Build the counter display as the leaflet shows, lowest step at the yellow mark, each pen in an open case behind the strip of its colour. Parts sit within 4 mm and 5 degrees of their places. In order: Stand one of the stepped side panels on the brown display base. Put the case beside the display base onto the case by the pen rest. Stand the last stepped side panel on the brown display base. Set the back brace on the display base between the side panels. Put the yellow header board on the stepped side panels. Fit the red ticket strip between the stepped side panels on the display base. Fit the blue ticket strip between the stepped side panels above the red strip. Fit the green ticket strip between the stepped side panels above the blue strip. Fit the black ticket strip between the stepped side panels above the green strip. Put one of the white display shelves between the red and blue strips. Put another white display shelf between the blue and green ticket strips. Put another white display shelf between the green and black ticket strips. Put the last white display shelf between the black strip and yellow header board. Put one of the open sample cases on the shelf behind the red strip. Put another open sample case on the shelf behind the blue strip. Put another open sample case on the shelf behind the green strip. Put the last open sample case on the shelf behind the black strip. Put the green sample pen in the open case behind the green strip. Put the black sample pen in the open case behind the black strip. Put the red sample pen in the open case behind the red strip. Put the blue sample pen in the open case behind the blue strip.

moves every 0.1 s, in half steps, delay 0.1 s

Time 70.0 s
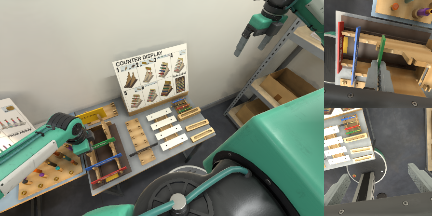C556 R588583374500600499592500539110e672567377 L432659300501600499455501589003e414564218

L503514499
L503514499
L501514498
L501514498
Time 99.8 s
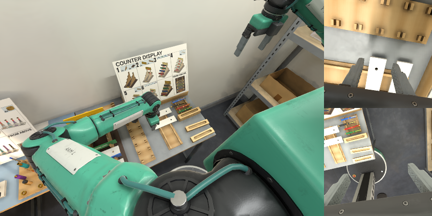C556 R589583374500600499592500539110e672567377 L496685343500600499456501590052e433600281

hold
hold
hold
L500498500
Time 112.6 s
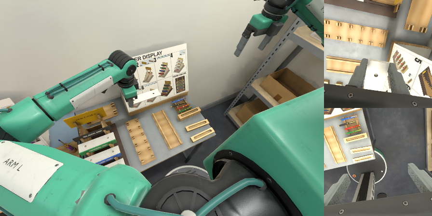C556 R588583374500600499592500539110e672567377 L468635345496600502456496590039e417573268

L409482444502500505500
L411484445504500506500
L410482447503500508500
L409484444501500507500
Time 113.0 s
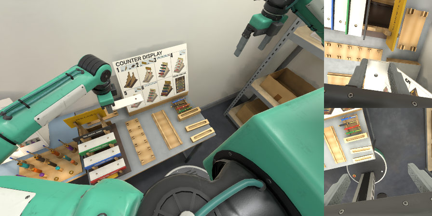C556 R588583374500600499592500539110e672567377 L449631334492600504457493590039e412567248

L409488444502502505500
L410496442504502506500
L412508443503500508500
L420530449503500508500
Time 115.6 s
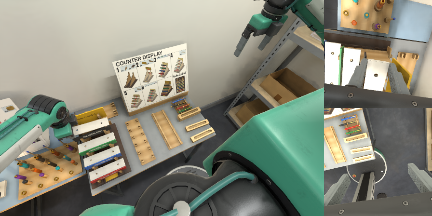C556 R588583374500600499592500539110e672567377 L413648314485598509459485590039e413562221

L502510501
L502508501
hold
hold
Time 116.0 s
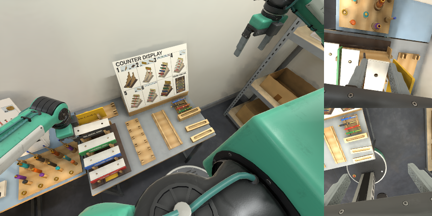C556 R588583374500600499592500539110e672567377 L413651314485598509459485590039e413562222

hold
L504498497
L504498497502502501500
hold
L501498498500500500505
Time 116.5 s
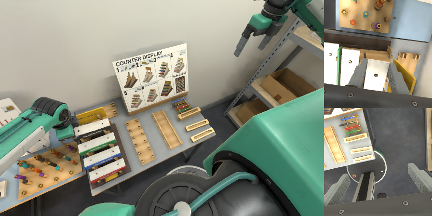C556 R588583374500600499592500539110e672567377 L413651314484598510460484590039e413562222

hold
L503496499500500500496
L504486496
L505472494
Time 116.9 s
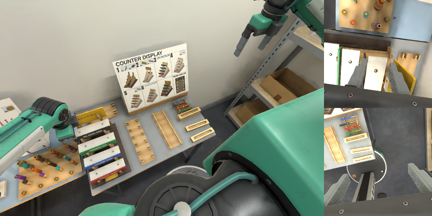C556 R588583374500600499592500539110e672567377 L413650314484598510460485590041e413562222

L504446496
L511424501
L529418510
L552428517498500499500
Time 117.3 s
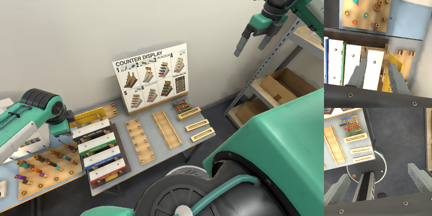C556 R588583374500600499592500539110e672567377 L415638314484598510460484590041e413560219

L577456529497500496500
L595488538
L601514539497498496500e491522576
L601528539497498496500
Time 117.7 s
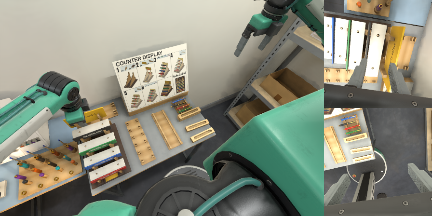C556 R588583374500600499592500539110e672567377 L431631320486599509460486590041e412561226

L601534539497500496500
L601540535498500495500
L599540534
L599540534499498497500
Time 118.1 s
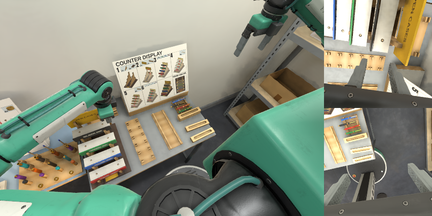C556 R588583374500600499592500539110e672567377 L452639329489599507458489590041e412568243

L600540536497498496500
L599540538498500495500e526542591
L599540535
L597538535499500497500
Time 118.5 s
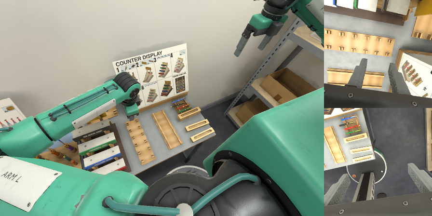C556 R588583374500600499592500539110e672567377 L473648337491599505458492590041e416578262

L599538535497500496500
L598538537498500495500
L599540535
L599540535499500497500e564542578
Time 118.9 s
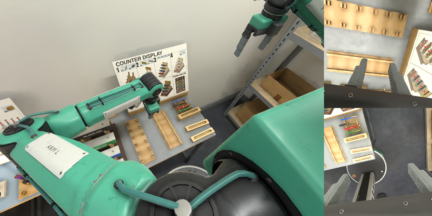C556 R588583374500600499592500539110e672567377 L494657345494600504457494590041e426588280

L598540537499500497500e567538576
L598540537500498496500e573538570
L599540535498498495500
L597538535
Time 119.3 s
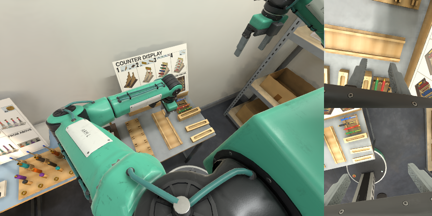C556 R589583374500600499592500539110e672567377 L515666353496600502456496590041e440597296

L597538535499500497500
L596538536499500497500
L596540536500500496500
L594542535500500496500
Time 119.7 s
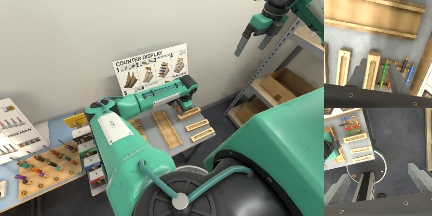C556 R589583374500600499592500539110e672567377 L536675361498600500456499590041e459605308

L585540531499500497500
L570536526499500497500
L539522515
hold
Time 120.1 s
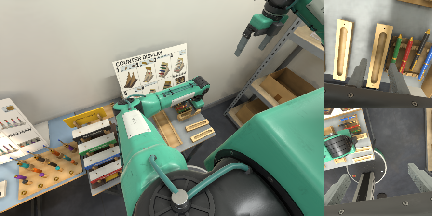C556 R589583375500600499592500539110e672567377 L553683368500600499456501590041e477610315

hold
hold
hold
L501498498
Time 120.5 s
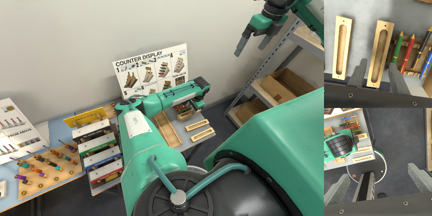C556 R588583374500600499592500539110e672567377 L553684368500600499456501590041e479611315

hold
L497498496
hold
hold
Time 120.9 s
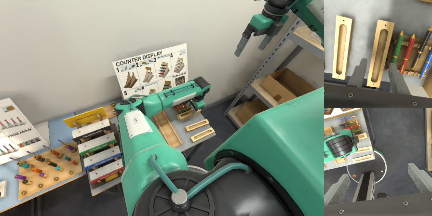C556 R589583374500600499592500539110e672567377 L553684368500600499456501590041e479611315

hold
hold
L499526497e507504499
L496548498501500498500
L495538497
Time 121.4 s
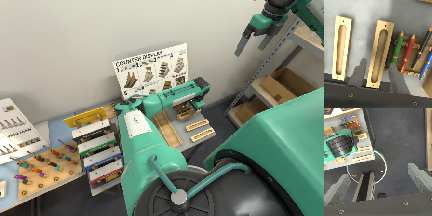C556 R589583374500600499592500539110e672567377 L553686368500600499456501590041e479611315

L498512499
L499502497
hold
L500498496500500500487
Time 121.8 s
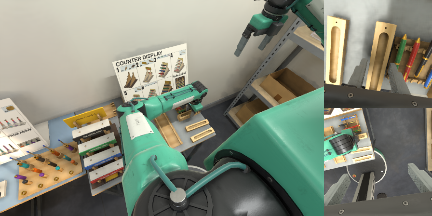C556 R589583374500600499592500539110e672567377 L553691368501600499456501590041e480613314

hold
hold
hold
L499494497
